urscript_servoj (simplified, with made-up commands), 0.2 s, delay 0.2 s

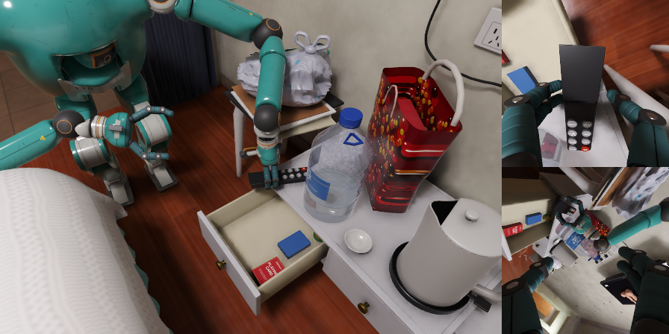R joints 56 41 -51 134 5 -35 -18, 415 97 553, 43 87 -23, -56 46 69, 96, tips 0 -57 146, 12 56 147, -12 56 147. L joints 67 71 -44 95 64 -74 17, 529 354 347, 1 5 -100, -93 38 1, 64, tips 0 41 145, 12 -40 146, -12 -40 146. Torso joints 126. Camera 1076 -22 1086, -60 34 -72, 51 86 -2
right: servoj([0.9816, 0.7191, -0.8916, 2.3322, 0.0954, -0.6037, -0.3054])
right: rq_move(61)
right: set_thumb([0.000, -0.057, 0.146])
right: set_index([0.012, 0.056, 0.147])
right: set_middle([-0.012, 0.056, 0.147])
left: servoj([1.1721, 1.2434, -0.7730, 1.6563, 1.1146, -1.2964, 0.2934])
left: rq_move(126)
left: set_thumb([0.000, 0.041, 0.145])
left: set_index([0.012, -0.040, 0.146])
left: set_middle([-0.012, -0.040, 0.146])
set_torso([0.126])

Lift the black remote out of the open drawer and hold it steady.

right: servoj([0.9819, 0.7201, -0.8911, 2.3318, 0.0964, -0.6025, -0.3050])
right: set_thumb([0.000, -0.057, 0.145])
right: set_index([0.012, 0.056, 0.146])
right: set_middle([-0.012, 0.056, 0.146])
left: servoj([1.1756, 1.2388, -0.7667, 1.6403, 1.1338, -1.2882, 0.2655])
left: rq_move(158)
left: set_thumb([0.000, 0.032, 0.145])
left: set_index([0.012, -0.032, 0.147])
left: set_middle([-0.012, -0.032, 0.146])
